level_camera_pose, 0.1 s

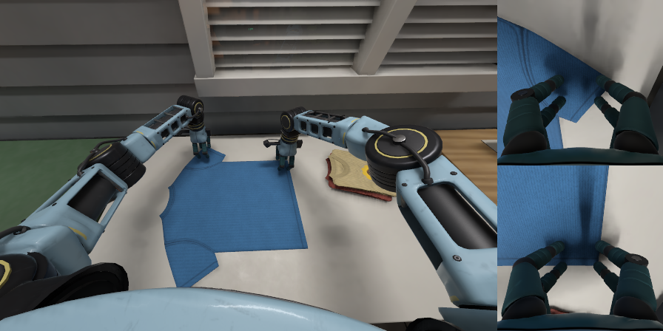R 146 550 443, 0 100 -1, -4 1 100, 42, tips 19 -29 131, 19 29 131, -19 29 131, -19 -29 131. L -200 549 510, 0 100 0, -4 0 100, 44, tips 19 30 131, 19 -31 131, -19 -31 131, -19 31 131. Base. Head 8 52. Camera 578, 0 79 61, 100 0 0
R537638361500600499496501600042t500500500i500500500m500500500r500500500 L450637378500600500496500600044t500500500i500500500m500500500r500500500 B500500500 E500500

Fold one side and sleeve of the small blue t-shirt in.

R537640361500600499496501600041 L450639377500600500496500600044
